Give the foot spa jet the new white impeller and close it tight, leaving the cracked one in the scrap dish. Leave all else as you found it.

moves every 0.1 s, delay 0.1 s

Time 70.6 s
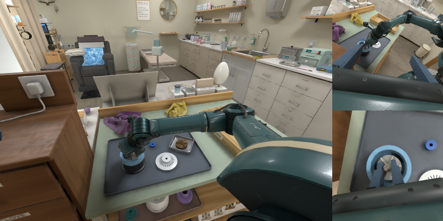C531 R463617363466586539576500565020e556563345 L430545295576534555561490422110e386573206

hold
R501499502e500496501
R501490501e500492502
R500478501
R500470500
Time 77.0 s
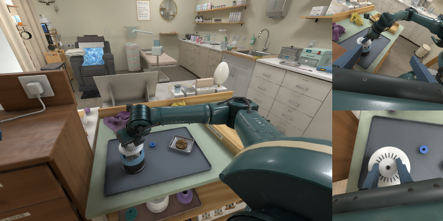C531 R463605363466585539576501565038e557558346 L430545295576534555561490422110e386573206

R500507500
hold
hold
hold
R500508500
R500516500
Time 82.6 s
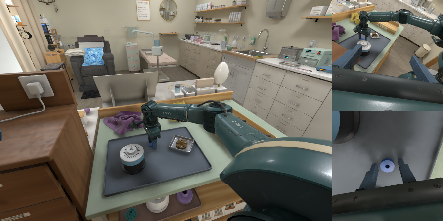C531 R482634391500600500455500589046e541562347 L430545295576534555561490422110e386573206

R500500500
hold
R500499500500500500460
R500500500500500500460
R500500500500500500460
R500500500500500500464
hold
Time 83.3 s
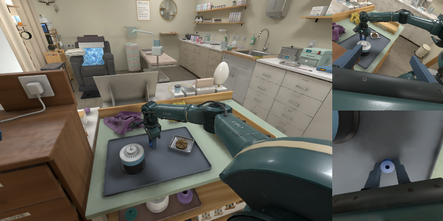C531 R482635391500600500455500589029e541562347 L430545295576534555561490422110e386573206

hold
R500499500
R500492500500498500500
R500484500500496500500
R498478498500490500500
R497477495500485500500
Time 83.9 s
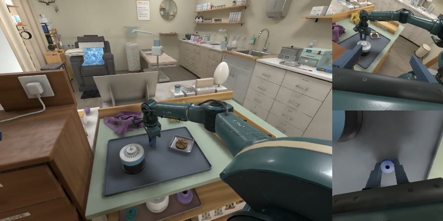C531 R482631390500600500453500588028e541561347 L430545295576534555561490422110e386573206

R495478492500482500500
R494479490500481500500
R492480489499481500500
R491480487499481500500
R490481486500481500500
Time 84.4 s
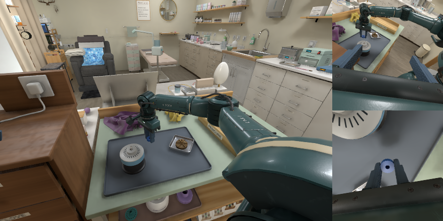C531 R480620386500600500428500569028e544556348 L430545295576534555561490421110e386573206

R491482486500481500500
R490483486500481500500
R490484485499481500500
R489485484499481500500
R489485483499482500500
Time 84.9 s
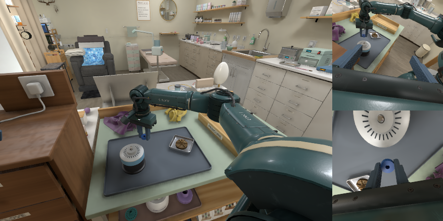C531 R475611379500600500408500540028e544553348 L430545295576534555561490422110e386573206

R489486483500482501500
R489486483500481501500
R489487482500481500500
R488489481500481500500
R487492481500481500500e491492501
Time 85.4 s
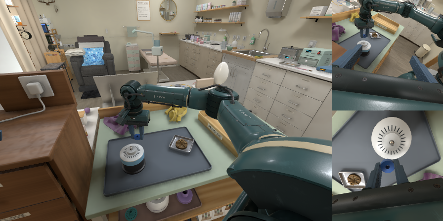C531 R469603370500600500400500507028e542550349 L430545295576534555561490422110e386573206

R488495482499482500500e493495500
R491502487499487500500
R495509493500491500500
R498509497
hold
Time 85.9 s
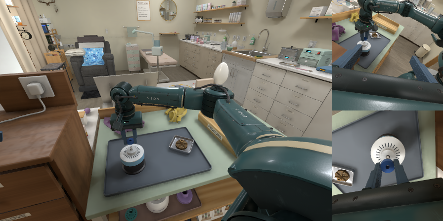C531 R464603362500600500402500480028e538550349 L430546295576534555561490422110e386573206

hold
hold
R500502500
R500505500
R501507500
R500507500
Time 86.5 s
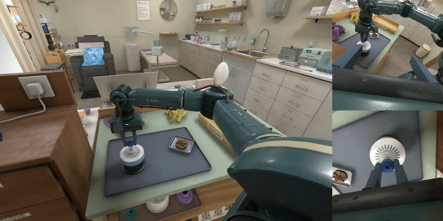C531 R464605362500600500402500479028e538550349 L430545295576534555561490422110e386573206

R500508500
R500508500
R500508500
R500507500
R500505500
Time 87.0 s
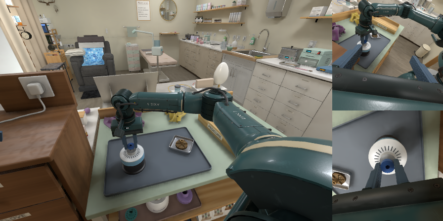C531 R464609361500600500402500479028e538552348 L430545295576534555561490422110e386573206

hold
hold
R500502500500522500500
R500502500500544500500
R500502500500555500500
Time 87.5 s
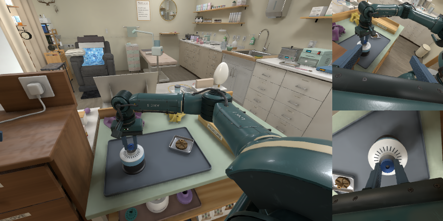C531 R464610362500600500400500499028e538552349 L430545295576534555561490422110e386573206

R500502500500556500500
R500502500500556500500
R500502500500556500500
R499502500500556499500
R499502500500556499500
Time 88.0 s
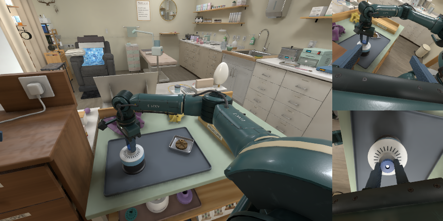C531 R464610362500600500444500583028e538554348 L430545295576534555561490422110e386573206

R499502500501557499500
R499502500500557500500e501501500
R499502501500556500500
R499502501500556500500
R499502501501556500500
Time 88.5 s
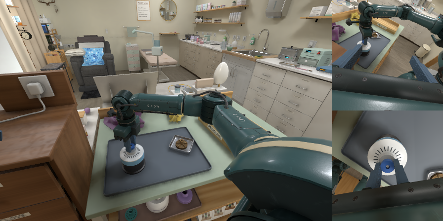C531 R464610362500600500540500592028e538555348 L430545295576534555561490422110e386573206

R499502501501556499500
R500502501500557499500
R500502501500557500500
R500502501501556500500
R500502501501556499500
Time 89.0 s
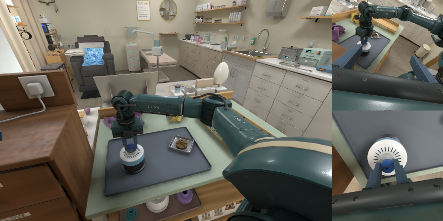C531 R464610361500600500599500516028e538556348 L430545295576534555561490422110e386573206

R500502501500556499500e499501500
R500502501500557499500
R500502501500557499500
R500502501500556499500
R500502501500556499500
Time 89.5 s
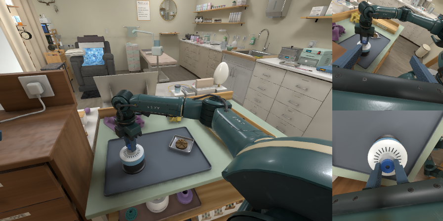C531 R464609362499600500566500425028e538557348 L430545295576534555561490422110e386573206

R500502501500553499500
R500502501500534499500
R500502501500514499500
hold
hold
